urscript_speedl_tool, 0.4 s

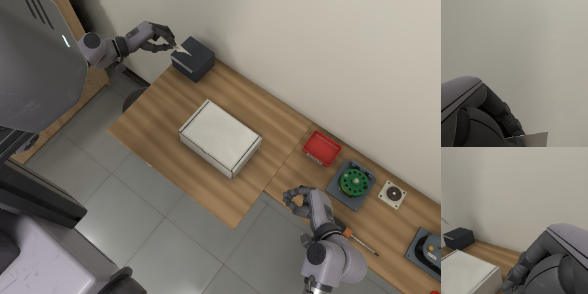R 187 893 206, -58 74 35, 38 -14 91, 0, tips 15 41 124, 21 51 125, 5 49 125, -12 41 61, -27 39 55. L -144 915 699, 80 59 10, -45 71 -54, 0, tips 15 -42 123, 21 -53 125, 5 -55 124, -12 -42 56, -28 -39 51. Base. Camera 1132, 1 93 36, 100 -1 0

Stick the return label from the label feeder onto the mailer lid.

speedl(in_tool([0.051, 0.011, -0.058, 0.00, 0.00, 0.00]), a=5) # right
rq_move(255) # right
set_thumb([0.000, 0.000, 0.000]) # right
set_index([0.000, 0.000, 0.000]) # right
set_middle([0.000, 0.000, 0.000]) # right
set_ring([0.000, 0.000, 0.000]) # right
set_little([0.000, 0.000, 0.000]) # right
speedl(in_tool([0.030, -0.056, -0.046, 0.00, 0.00, 0.00]), a=5) # left
rq_move(255) # left
set_thumb([0.000, 0.000, 0.000]) # left
set_index([0.000, 0.000, 0.000]) # left
set_middle([0.000, 0.000, 0.000]) # left
set_ring([0.000, 0.000, 0.000]) # left
set_little([0.000, 0.000, 0.000]) # left
set_base([0.000, 0.000, 0.000])
